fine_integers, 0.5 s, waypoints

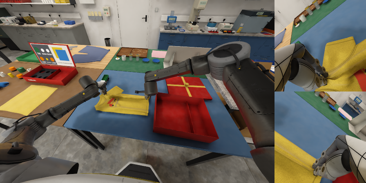R 637 9 44, 0 0 -100, 100 1 0, 0, tips 17 43 135, 26 53 135, 7 55 135, -11 52 131. L 635 378 42, 0 0 -100, -100 -1 0, 0, tips 17 -40 135, 27 -53 135, 6 -56 135, -11 -51 132. Base. Head 9 46. Camera 136 14 626, 69 10 -72, 15 -99 0
63686,853,4384,-22154,-22269,-29,0,1717,4298,13550,2647,5290,13520,711,5492,13546,-1103,5153,13117,63481,37803,4187,22328,-22088,33,0,1680,-4047,13507,2683,-5281,13534,567,-5616,13528,-1098,-5137,13168,0,0,0,1492,7993

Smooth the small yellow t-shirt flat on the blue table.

62036,850,8357,-22154,-22259,4,36,2188,7737,11974,2039,3684,12784,546,4546,13017,-1104,5146,13118,61837,37817,8040,22306,-22073,-5,0,2068,-7379,12011,1986,-3563,12728,552,-4709,13065,-1099,-5188,13158,8,1,3,1478,7993
